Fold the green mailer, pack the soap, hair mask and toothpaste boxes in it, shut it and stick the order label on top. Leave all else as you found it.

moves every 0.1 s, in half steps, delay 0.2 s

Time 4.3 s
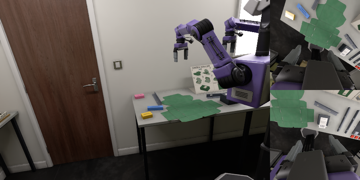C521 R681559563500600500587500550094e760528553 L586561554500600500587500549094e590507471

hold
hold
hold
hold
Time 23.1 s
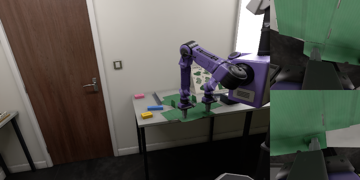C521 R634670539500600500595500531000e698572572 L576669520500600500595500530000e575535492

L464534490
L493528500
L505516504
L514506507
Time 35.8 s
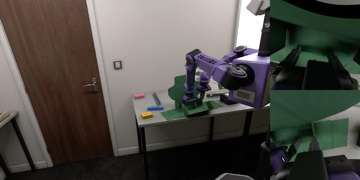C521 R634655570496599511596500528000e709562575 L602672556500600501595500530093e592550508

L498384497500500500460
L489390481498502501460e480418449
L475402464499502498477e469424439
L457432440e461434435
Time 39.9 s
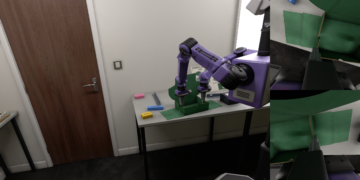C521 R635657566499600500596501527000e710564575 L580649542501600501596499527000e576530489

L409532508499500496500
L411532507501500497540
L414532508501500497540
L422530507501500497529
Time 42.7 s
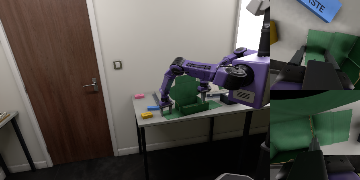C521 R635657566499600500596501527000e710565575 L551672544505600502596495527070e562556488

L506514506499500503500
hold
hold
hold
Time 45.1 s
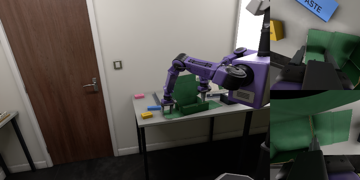C521 R635657566499600500596501527000e711565575 L550671544500600499596501527068e561556487

L521486510503500491500
L516470509504500488500
L518456509504500481500
L524450510505500479500
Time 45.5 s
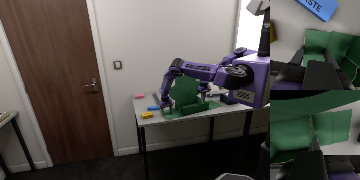C521 R635657566499600500596501527000e710565575 L552671544508600503596491527069e559557484

L529454511505500479500
L536460514505500482500
L548466518503500486500e497486488
L554472519e502484496
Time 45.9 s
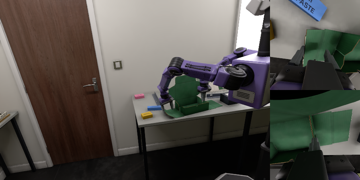C521 R635657566499600500596501527000e710565575 L556661545520598507594479526069e556554478

L518494509
L477520498
L461528492
L474518498499500498460
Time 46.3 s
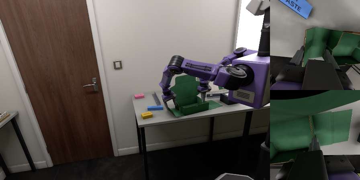C521 R635657566499600500596501527000e710565575 L562656547524597508593474526068e556552478

L491506501500500500460
L501502504498500501460
L501504504498500501470
hold
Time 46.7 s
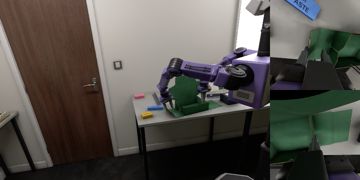C521 R635657566499600500596501527000e710565575 L557660546525597508593474526030e555555477

hold
hold
hold
hold
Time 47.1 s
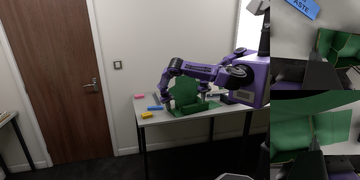C521 R635657566499600500596501527000e710565575 L557660546525597508593474526002e555555477

L513468508495500511500
L528432513493500522500
L553408522491500530500
L577410528492500527500e566402533
L598434535492500524500e578420544
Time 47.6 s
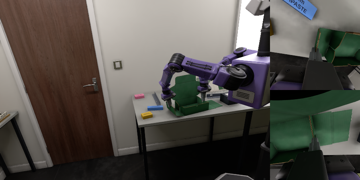C521 R635657566499600500596500527000e710565575 L560652546516599505595483527002e557549478

L607458537493500519500e581442549
L581482527496500512500e561466541
L546496518498500504540
L513502508500500500540
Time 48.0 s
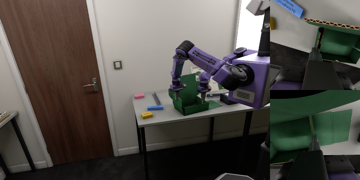C521 R635657566499600500596501527000e710565575 L578641551500600500596500527002e573532488

L501502504501500497540
hold
L502506506
L517532510501500490500
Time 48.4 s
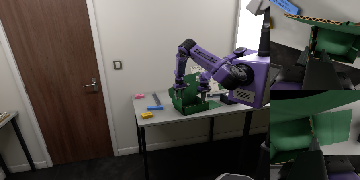C521 R635657566499600500596501527000e710565575 L580640552500600501596500528043e574532488

L532556515504500481500
L537560516507500474500
L533546516508500473500
L522532512509500474500
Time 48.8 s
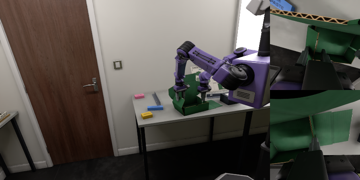C521 R635657566499600500596501527000e710565575 L584647553508600502596491527043e572537490

L516532509508500476500
hold
L501536504502500489490
L499536503500500493490
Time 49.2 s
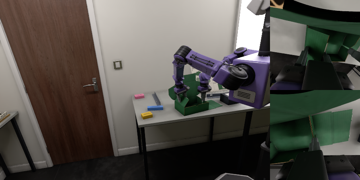C521 R635657566498600501596501527000e710565575 L587648554519598507594479527046e567541488

L497536502499500496490
L476536497497500502500
L453536491495500511500
L437536485493500514500e497506499
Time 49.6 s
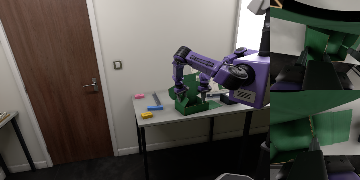C521 R635657566498600501596501527000e710565575 L587648554519598507594480527045e567541487

L441532487493500512531e493510497
L461530492497500502500
L479526497502500492500
L495522503506500477500
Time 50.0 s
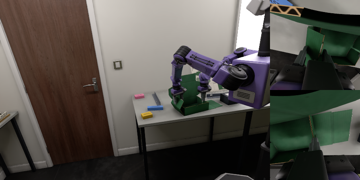C521 R635657566499600501596501527000e710565575 L577651551510599503596490527068e567541487

L505522504508500468496
L524516510507500471500
L543508517505500482487
L553502522502500496500
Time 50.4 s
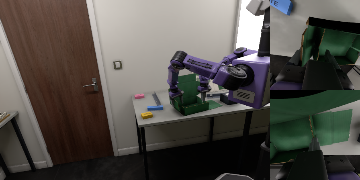C521 R635657566499600500596501527000e710565575 L577655551523597506594476526072e562547484

L549500520498500504500
L531502513
L513502508499500503500
hold
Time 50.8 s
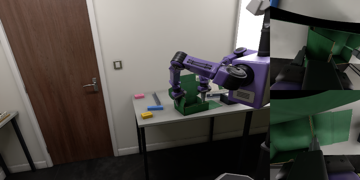C521 R635657566499600500596501527000e710565575 L585655553525596507593473526059e562548486

hold
hold
L501482504498500501507
L503462505498500504500
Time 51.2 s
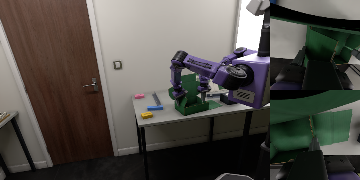C521 R635657566499600500596501527000e710565575 L586655554525597508593474526059e564547487

L513446508497500507500
L524448510496500508500e523458502
L532470515497500507500
L537498516
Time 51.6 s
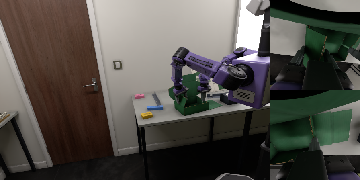C521 R635657566499600500596501527000e710565575 L587648554522597507594477526066e565543486

L532524515499500498500
L523534513499500496493
L504534507501500494500
L486528500503500493484
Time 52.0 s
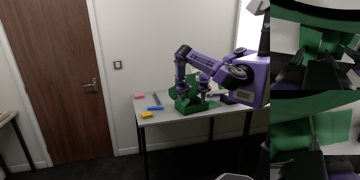C521 R635657566499600500596501527000e710565575 L593647556520598506594479526059e570541490

L468524495
L461520492
L468516495
L480512499
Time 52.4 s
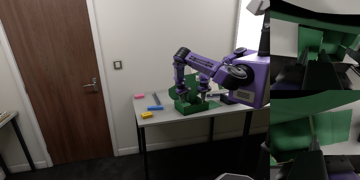C521 R635657566499600500596501527000e710565575 L590651555523597507594476526043e567543488

hold
L495508503
L495508503
hold
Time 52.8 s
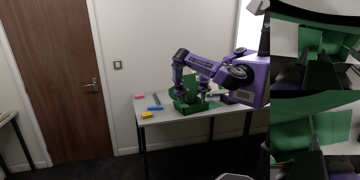C521 R635657566499600501596501527000e710565575 L588651554523597507594476526043e566544488

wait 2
L498508504499500498460
L498508504499500498460
L498508504499500498460
L498506504499500498486
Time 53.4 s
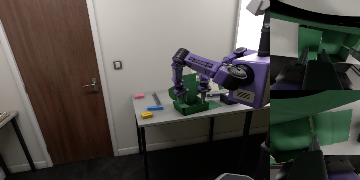C521 R635657566499600501596501527000e710565575 L588651554523597507594476526029e566544488

L494506502498500501500
L473504496497500509500
L450504490495500518538
L435506486493500522500e506484498
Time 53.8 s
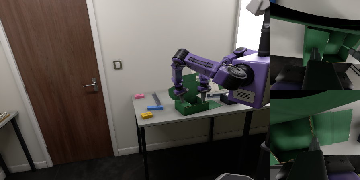C521 R635657566499600500596501527000e710565575 L588651554523597507593476526000e565544488

L435508486493500519540
L453512491496500508540
L473514496501500497536
L494520502505500479500
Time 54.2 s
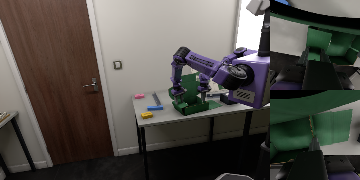C521 R635657566499600500596501527000e710565575 L578652551511599504596488527054e566542487

L506524506509500470496
L524518510508500473500
L542510515504500485487
L551502521501500497500
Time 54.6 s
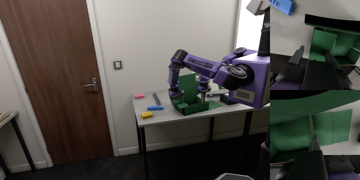C521 R635657566499600500596501527000e710565575 L576654551521598506594478526072e562547484

L549502520498500504500
L529502514
L513504508498500504500
hold
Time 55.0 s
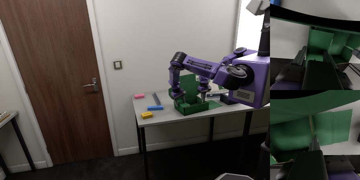C521 R635657566499600500596501527000e710565575 L585655553526596508593473526059e563547487

hold
hold
L491514501494500516487
L484528501490500531485
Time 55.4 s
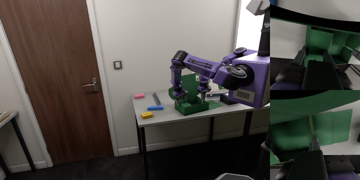C521 R635657566499600500596501527000e710565575 L586655554524597507593474526059e564547487

L486542500488500539500e569484560
L489554502489500537500e566502559
R505532504 L487552502492500524500
L483542500496500512486
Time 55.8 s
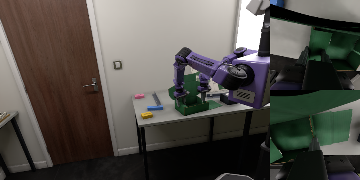C521 R636657566499600500596501527000e710565575 L584659553508600502596492527044e571544493

L479530497
L486526500500500500490
L487516502500500500478
L492510503
